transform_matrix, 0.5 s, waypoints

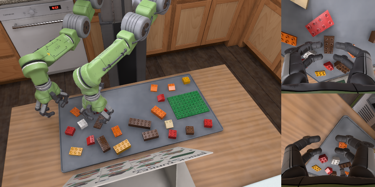R 430 -384 54, 0 0 -100, -65 76 0, 34, tips 18 -25 130, 18 25 131, -18 25 131, -18 -25 131. L 503 -207 37, 0 0 -100, 47 88 0, 27, tips 18 22 130, 18 -21 131, -18 -21 131, -18 21 131. Base. Camera 1042 -136 806, -63 13 -76, 20 98 0
right matrix: -0.764 -0.646 0.001 0.430 -0.646 0.764 -0.002 -0.384 0.001 -0.002 -1.000 0.054; gripper: 0.034; thumb: 0.018 -0.025 0.130; index: 0.018 0.025 0.131; middle: -0.018 0.025 0.131; ring: -0.018 -0.025 0.131
left matrix: -0.882 0.472 -0.003 0.503 0.472 0.882 0.003 -0.207 0.004 0.001 -1.000 0.037; gripper: 0.027; thumb: 0.018 0.022 0.130; index: 0.018 -0.021 0.131; middle: -0.018 -0.021 0.131; ring: -0.018 0.021 0.131
base: 0.000 0.000 0.000

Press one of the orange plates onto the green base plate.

right matrix: -0.764 -0.646 0.000 0.430 -0.646 0.764 -0.002 -0.385 0.001 -0.002 -1.000 0.054; middle: -0.018 0.025 0.130; ring: -0.018 -0.025 0.130
left matrix: -0.882 0.472 -0.002 0.505 0.472 0.882 0.001 -0.206 0.003 0.000 -1.000 0.036; index: 0.018 -0.022 0.130; middle: -0.018 -0.022 0.130; ring: -0.018 0.022 0.130
